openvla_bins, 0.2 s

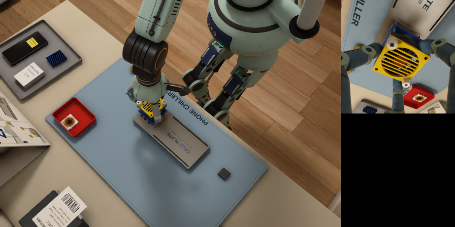R -52 -29 889, 0 40 92, -70 66 -29, 60, tips 0 -33 146, 36 20 146, -35 20 146. Base. Camera 888, -1 -46 -89

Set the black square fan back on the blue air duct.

129 129 130 128 128 128 81 128 128 128 128 128 128 128 128 128 128 128 128
